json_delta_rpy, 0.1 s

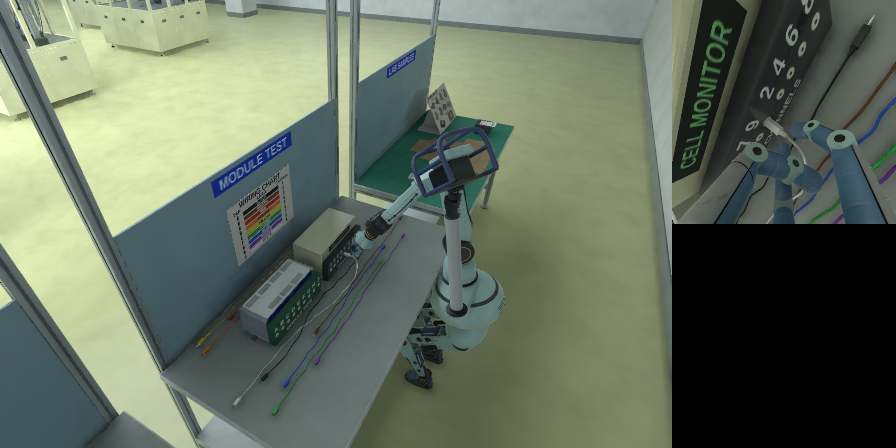R 405 156 90, 53 -4 -85, -84 6 -53, 26, tips 0 28 102, 16 8 146, -16 8 146. Base. Camera -255 1433 1350, 41 -68 -61, -86 -50 -1

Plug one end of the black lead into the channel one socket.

{"arm": {"position": {"x": -8.6, "y": -5.7, "z": 2.2}, "rotation": {"roll": -0.3, "pitch": -0.1, "yaw": -4.1}, "grip": 0.18}}
